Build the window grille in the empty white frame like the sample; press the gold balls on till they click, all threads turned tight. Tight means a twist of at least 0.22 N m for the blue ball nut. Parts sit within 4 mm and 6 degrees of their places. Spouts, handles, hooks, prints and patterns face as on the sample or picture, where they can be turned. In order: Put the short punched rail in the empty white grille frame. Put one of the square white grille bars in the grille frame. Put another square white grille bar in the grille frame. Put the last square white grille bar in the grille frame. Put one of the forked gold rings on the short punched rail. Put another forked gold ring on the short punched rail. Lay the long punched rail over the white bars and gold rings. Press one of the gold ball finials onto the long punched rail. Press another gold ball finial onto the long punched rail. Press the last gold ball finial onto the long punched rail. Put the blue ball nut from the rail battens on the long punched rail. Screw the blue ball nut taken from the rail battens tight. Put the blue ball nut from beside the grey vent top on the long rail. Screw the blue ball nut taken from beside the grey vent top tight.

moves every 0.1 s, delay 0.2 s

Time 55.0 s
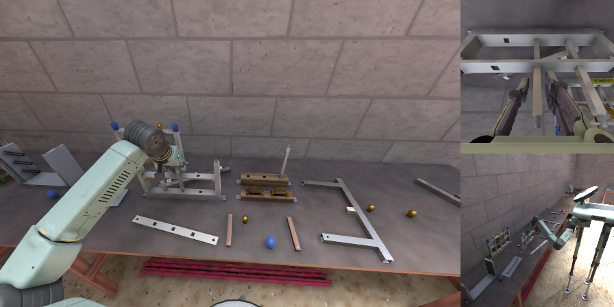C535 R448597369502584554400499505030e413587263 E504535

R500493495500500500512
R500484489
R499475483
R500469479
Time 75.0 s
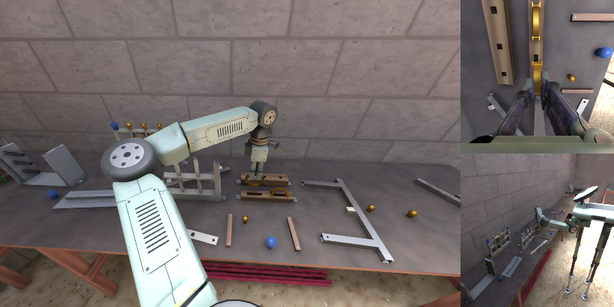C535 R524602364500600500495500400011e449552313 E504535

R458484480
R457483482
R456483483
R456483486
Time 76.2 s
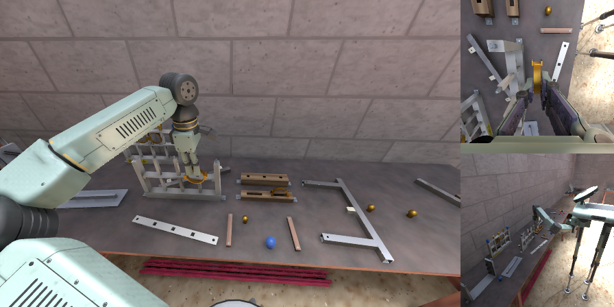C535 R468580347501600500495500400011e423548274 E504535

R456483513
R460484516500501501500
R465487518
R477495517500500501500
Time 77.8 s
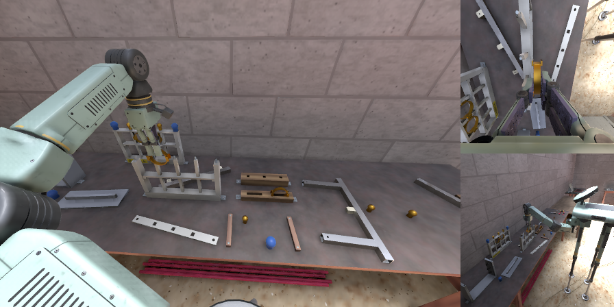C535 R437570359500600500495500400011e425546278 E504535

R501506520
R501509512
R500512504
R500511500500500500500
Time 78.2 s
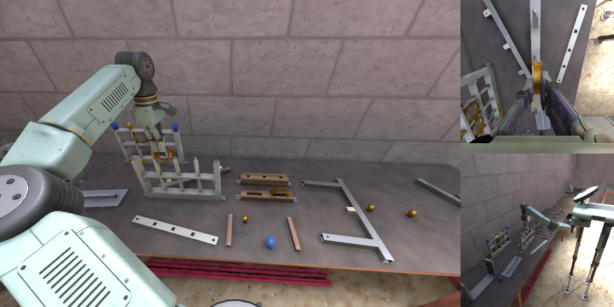C535 R438572368500600499495499400011e429546285 E504535

R500509499
R500508500
R500507500
R500505500
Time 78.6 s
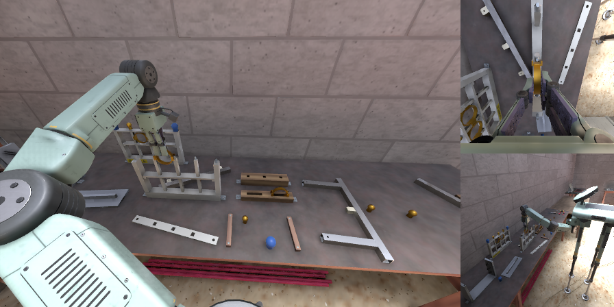C535 R438577368500600499495499400011e428548285 E504535

hold
hold
hold
R500508500
R500517500
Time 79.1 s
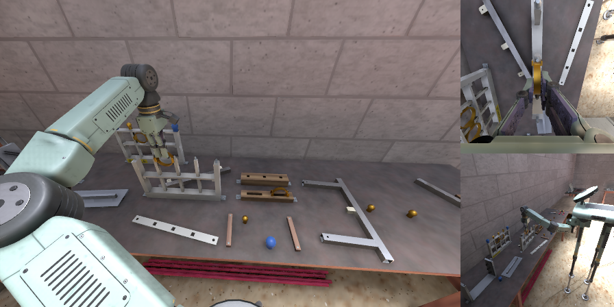C535 R438578368500600499495499400011e427549285 E504535

R500522500
R500522500
R500518500
R500511500500500500515
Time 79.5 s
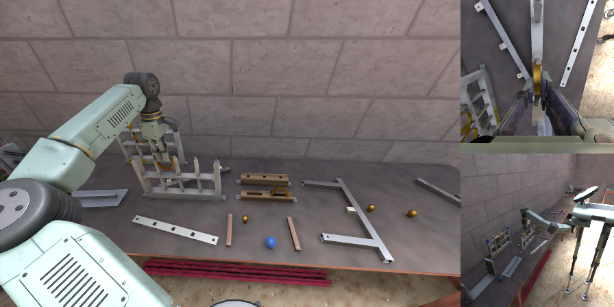C535 R438584368500600499495499400011e425552284 E504535

R500505500
hold
hold
hold
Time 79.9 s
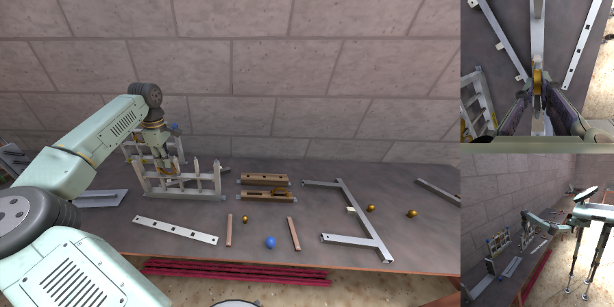C535 R438590368500600499495499400015e424555283 E504535

hold
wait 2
R500491500500500500511
R500481501
R503469501
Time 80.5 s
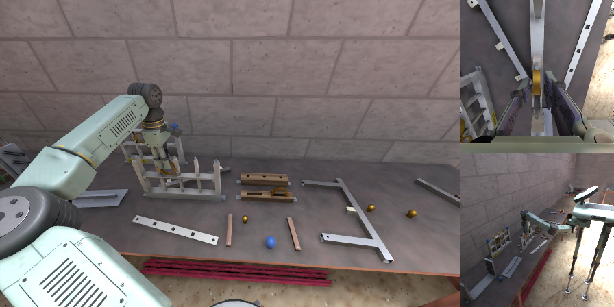C535 R438590368500600499495499400026e424555283 E504535

R508464500500500500505
R523473499
R539486498
R549495498
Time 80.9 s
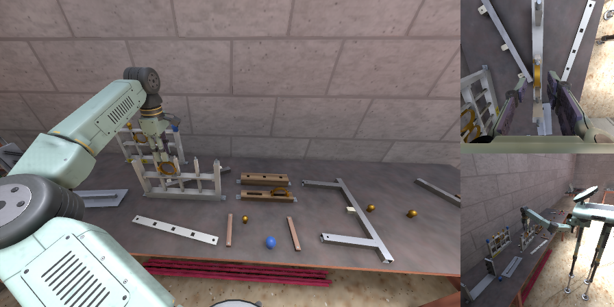C535 R439578368500600499495499400038e427549285 E504535

R553499498
R552500499
R554500498
R553500498
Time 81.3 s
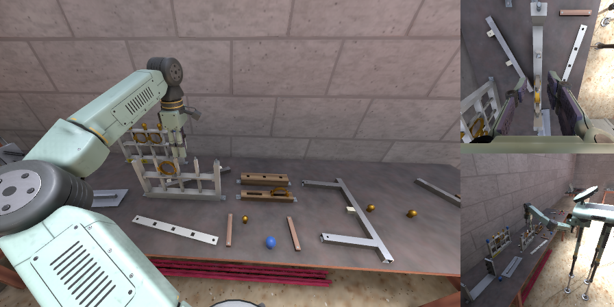C535 R459575367500600499495499400038e431546288 E504535

R554500498
R554500498
R552500498
R553501498
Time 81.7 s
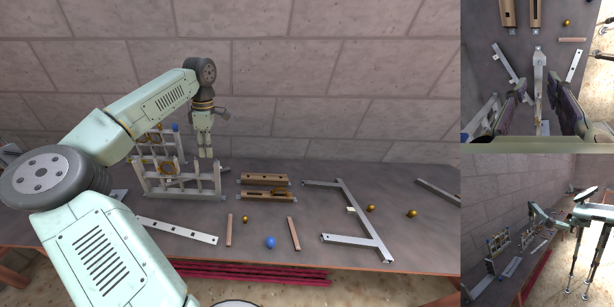C535 R482574367500600499495499400038e437543295 E504535

R553504498
R551509498
R551513498e523496518
R550517498501500499500
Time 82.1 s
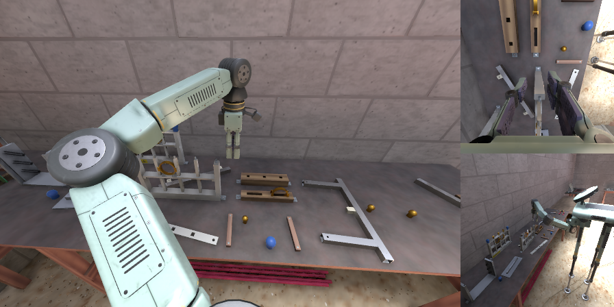C535 R503575366500600499495499400038e446541304 E504535

R548521498
R546526499
R544530499e523522526
R543532498e523526526
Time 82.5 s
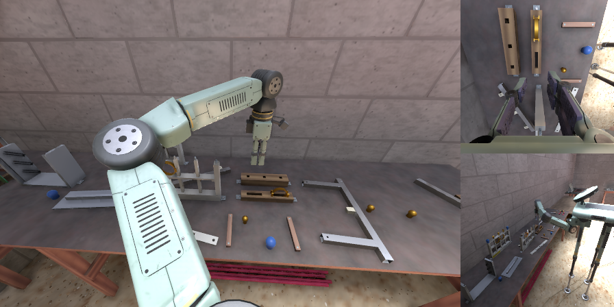C535 R527583365500600500495500400038e456541312 E504535

R540533499
R535535499
R527535499
R515528500
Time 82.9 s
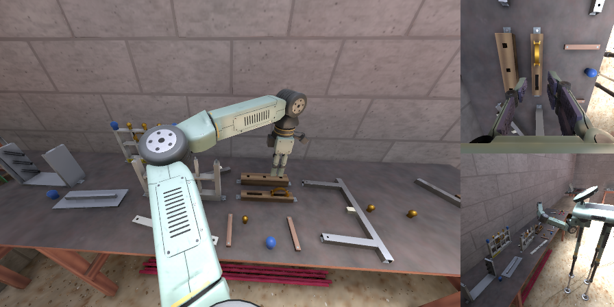C535 R546596365500600499495499400038e467549323 E504535

R506521500
R500510500
hold
hold
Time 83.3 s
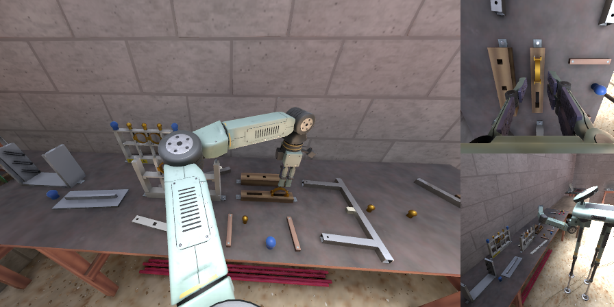C535 R554609365500600500495500400038e472554327 E504535

hold
hold
R500508500500500500489
R500517500
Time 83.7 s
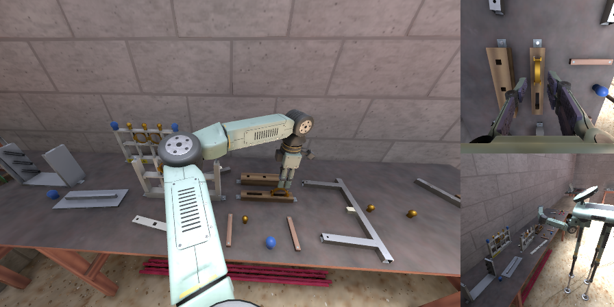C535 R553610365500600500495500400038e471554327 E504535

R500522500
R500522500500500500485
R500519500
R500515500
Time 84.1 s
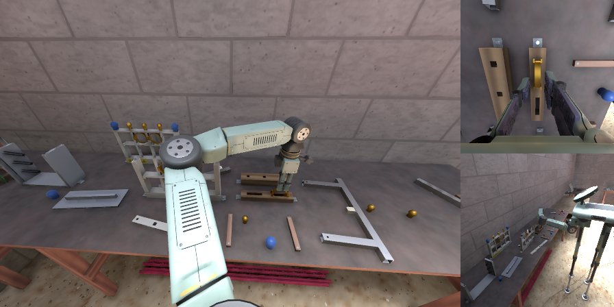C535 R553616365500600500495500400028e471557327 E504535

R500508500
R500502500
hold
R500500500500500500481
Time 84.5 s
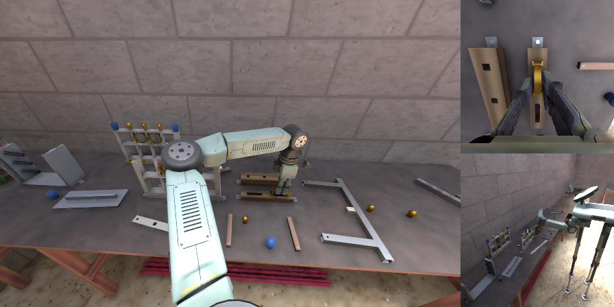C535 R553622365500600500495500400019e470560328 E504535

hold
hold
hold
hold
hold
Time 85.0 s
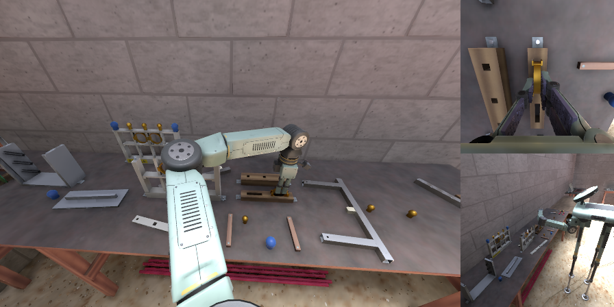C535 R553622365500600500495500400012e470560328 E504535

hold
hold
R500493500
R500486500
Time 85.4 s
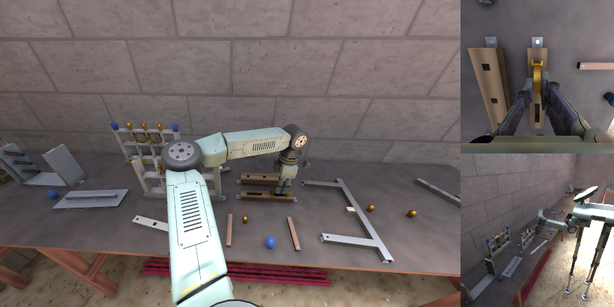C535 R553622365500600499495499400011e470560328 E504535

R500479500
R500476500
R500473500
R500471500
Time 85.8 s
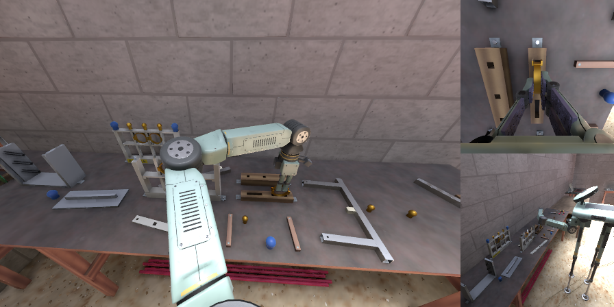C535 R553618365500600499495499400011e471558328 E504535

R500475500
R500483500
R500492500
R500497500
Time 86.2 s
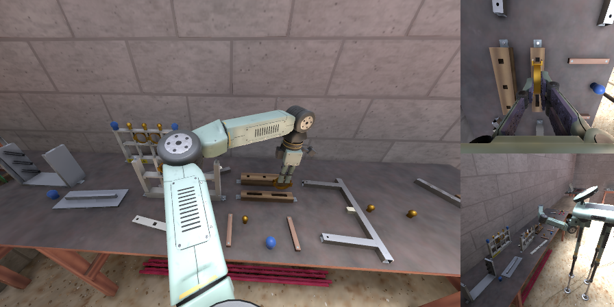C535 R553606365500600500495500400011e472552326 E504535

hold
hold
R493497498
R484493495
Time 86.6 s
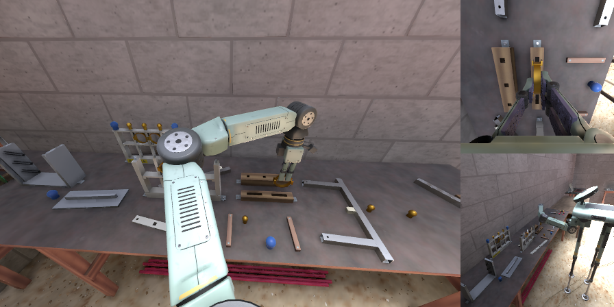C535 R553603364500600500495500400011e472551326 E504535

R472488490
R462485486
R456482485
R455481485
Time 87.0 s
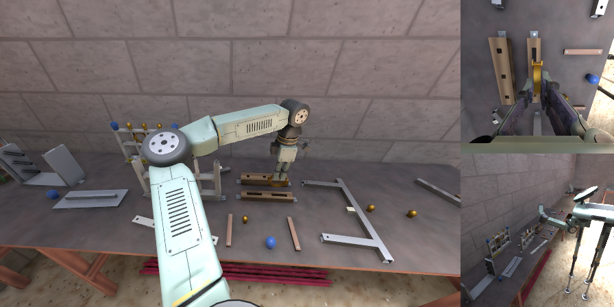C535 R547601362500600500495500400011e466550323 E504535

R455481484
R453481485
R452481487
R452481489
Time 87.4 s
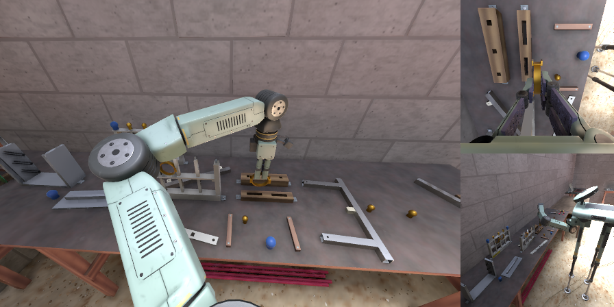C535 R525592355501600500495500400011e450548311 E504535

R451481492
R451482495
R451483498
R450483500
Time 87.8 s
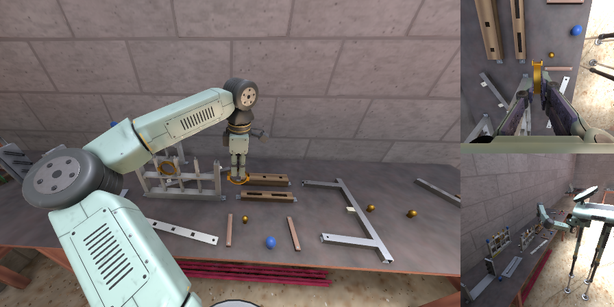C535 R507584350501600500495500400011e436547298 E504535

R451484503
R451484505e491489475
R451484507e494485476
R451484508
